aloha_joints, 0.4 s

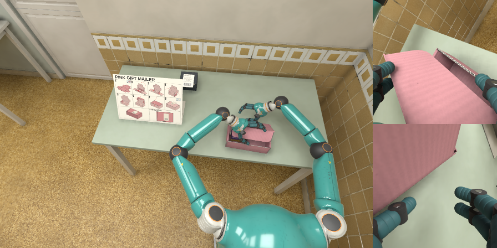R joints 119 40 -67 51 116 -67 -22, 700 28 84, 12 65 -75, 52 60 61, 49, tips 0 -33 145, 12 33 147, -12 33 147. L joints 108 59 -55 88 133 -68 -24, 530 -4 145, -21 -81 -55, -39 59 -71, 104, tips 0 61 146, 12 -59 147, -12 -61 146. Torso joints 311. Base. Camera -15 303 1174, 51 6 -86, 6 -100 -3
[1.878, 1.034, -0.968, 1.536, 2.323, -1.192, -0.417, 0.82, 0.000, 0.061, 0.146, 0.012, -0.059, 0.147, -0.012, -0.061, 0.146, 2.075, 0.695, -1.176, 0.896, 2.018, -1.161, -0.392, 0.39, 0.000, -0.033, 0.145, 0.012, 0.033, 0.147, -0.012, 0.033, 0.147, 0.311, 0.000, 0.000, 0.000]

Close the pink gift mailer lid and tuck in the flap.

[1.879, 1.023, -0.970, 1.513, 2.321, -1.202, -0.431, 0.67, 0.000, 0.056, 0.147, 0.012, -0.052, 0.148, -0.012, -0.055, 0.147, 2.073, 0.697, -1.176, 0.903, 2.017, -1.156, -0.384, 0.40, 0.000, -0.035, 0.146, 0.012, 0.033, 0.147, -0.012, 0.033, 0.147, 0.311, 0.000, 0.000, 0.000]
